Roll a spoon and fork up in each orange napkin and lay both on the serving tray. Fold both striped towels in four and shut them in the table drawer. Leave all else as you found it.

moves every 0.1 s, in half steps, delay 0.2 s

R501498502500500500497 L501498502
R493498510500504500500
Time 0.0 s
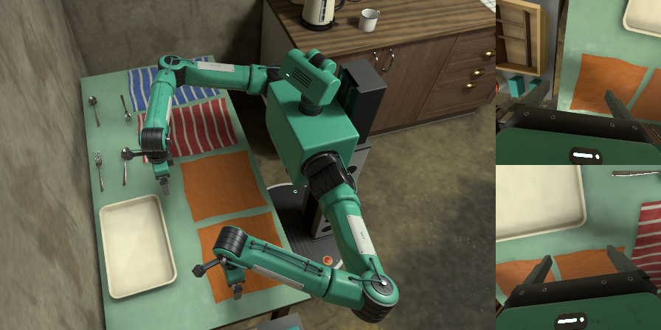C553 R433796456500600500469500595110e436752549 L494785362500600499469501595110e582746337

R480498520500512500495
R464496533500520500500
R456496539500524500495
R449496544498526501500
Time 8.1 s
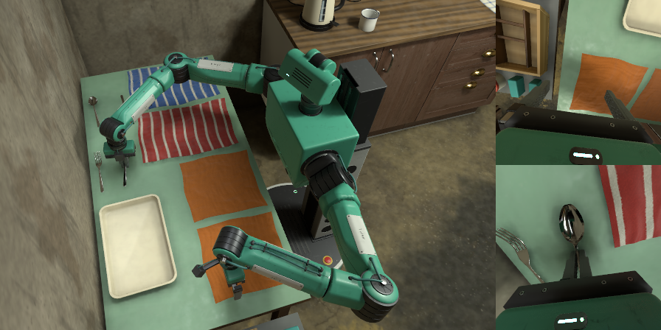C553 R385832497500600500599500513006e437770575 L494785362500600499469501595110e582746337

R509480500
R516460497
R520448496e500470500
R524450494
R526456495
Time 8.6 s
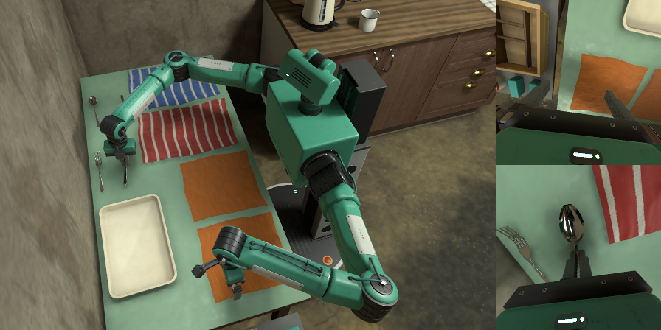C553 R387826496500600500599500513006e437767576 L494785362500600499469501595110e582746337

R532464493
R538472492
R547480488500498500500
R557488486500496500500
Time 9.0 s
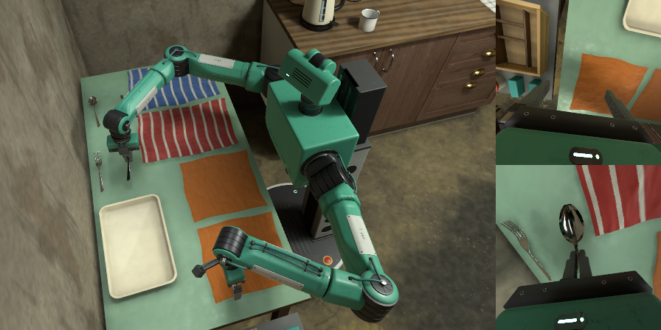C553 R393818495500600500599500513006e437763577 L494785362500600499469501595110e582746337

R564492483500494500500
R574496480
R583498479499494498500
R586498477499494498500
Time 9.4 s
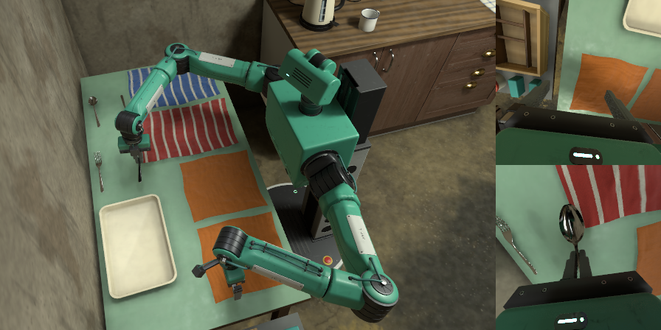C553 R407817491499600500599501516006e438762579 L494785362500600499469501595110e582746337

R591498478499494498500
R592498477500494500500
R592498477500494500500
R588498477500494500500e496490480
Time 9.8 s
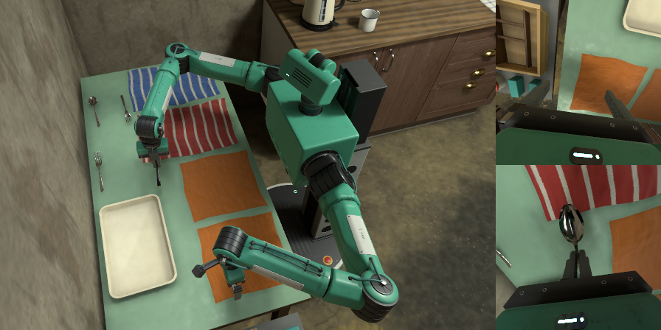C553 R425817486499600500598501521006e438762578 L494785362500600499469501595110e582746337

R584498478499494498500
R578498479499494498500
R573500481
R565504484500496500500
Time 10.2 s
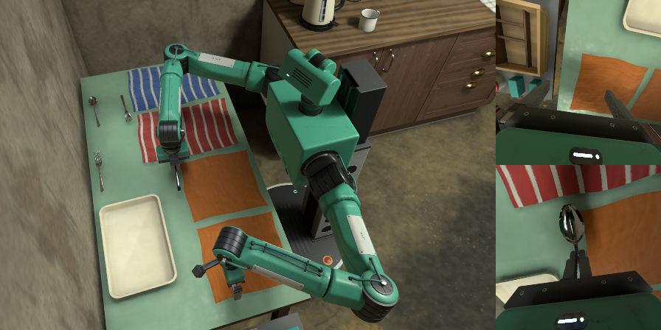C553 R442817481499600500597501525006e437760574 L494785362500600499469501595110e582746337

R560508487500496500500
R553514487
R552520488499498498500
R550526489
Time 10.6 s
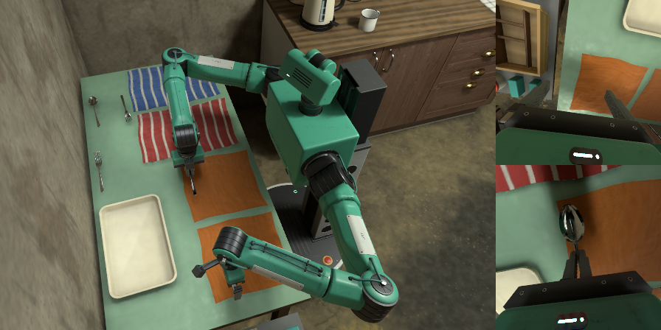C553 R455819478499600500596501527006e436761569 L494785362500600499469501595110e582746337

R548530490
R546532491
R542528490
R528518494500498500500
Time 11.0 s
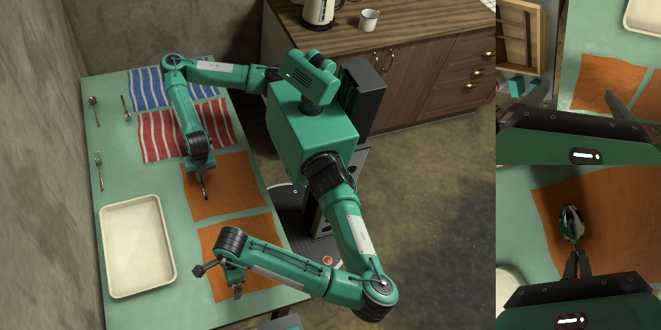C553 R465825475500600500596500528006e435765563 L494785362500600499469501595110e582746337

hold
hold
hold
hold
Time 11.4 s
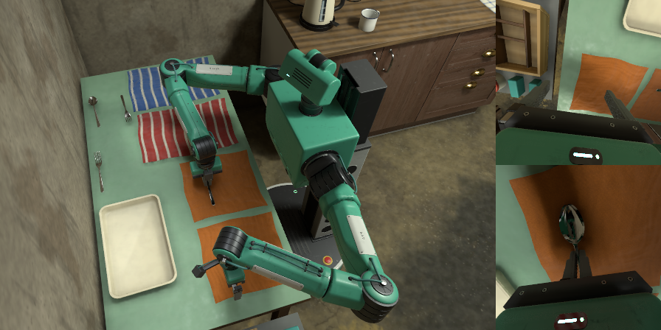C553 R468827474500600500596500529006e435766560 L494785362500600499469501595110e582746337

R501506502
R501512502
R502516504
R501514502500500500510
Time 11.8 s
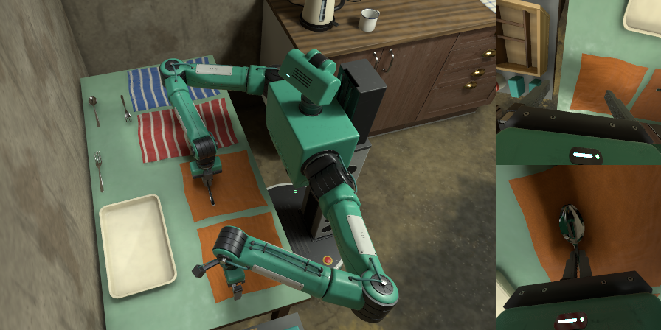C553 R468829474500600500596500529006e435767560 L494785362500600499469501595110e582746337

R501510502500500500505
hold
hold
R502498504500500500511
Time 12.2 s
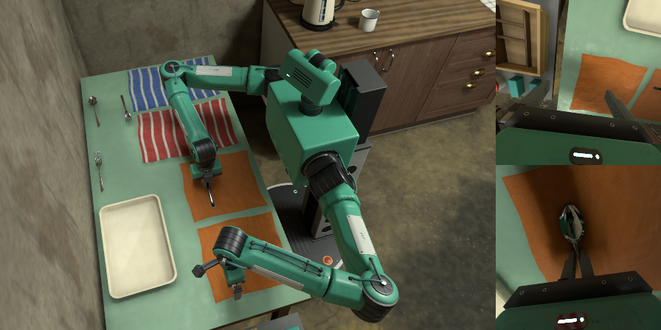C553 R468831474500600500596500529011e434768560 L494785362500600499469501595110e582746337

hold
hold
hold
hold
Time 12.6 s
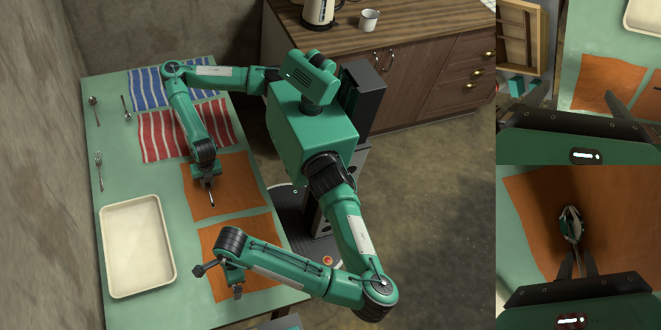C553 R468831474500600500596500529022e434768560 L494785362500600499469501595110e582746337

hold
R498474501500500500503
R493452503500500500506e501468506
R486444504
R478452505
R466464506 L502498504
